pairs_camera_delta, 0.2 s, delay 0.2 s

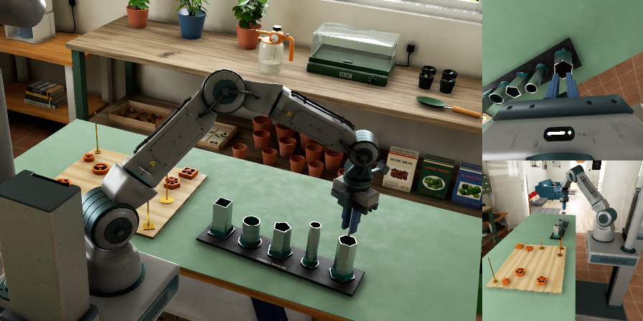R 273 165 1532, -5 87 49, 65 41 -65, 14. Base. Camera 1047, 6 -87 -49

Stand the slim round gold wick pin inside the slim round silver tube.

position x=-46 y=-60 z=+11 rotation rx=+1.0 ry=-3.1 rz=-2.5 grip=+8 | base forward=+0 left=+0 turn_left=+0.0
